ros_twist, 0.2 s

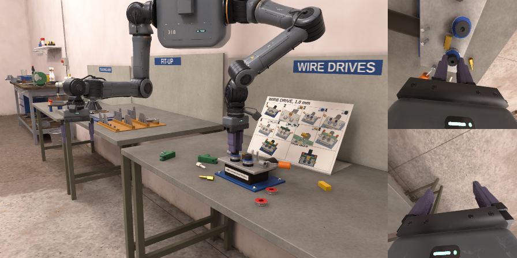R 406 -366 137, 4 1 -100, 65 -76 2, 94. L 316 258 120, 0 0 -100, 84 -55 0, 25. Base. Camera 1463 452 442, -93 -29 -21, -29 96 -1

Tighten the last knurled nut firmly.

right_twist: {linear: {x: 0.000, y: 0.000, z: 0.000}, angular: {x: 0.00, y: 0.00, z: 0.00}}
right_gripper: {position: 0.094}
left_twist: {linear: {x: 0.002, y: -0.001, z: 0.000}, angular: {x: 0.00, y: 0.04, z: -2.22}}
left_gripper: {position: 0.000}
cmd_vel: {linear: {x: 0.000, y: 0.000}, angular: {z: 0.00}}
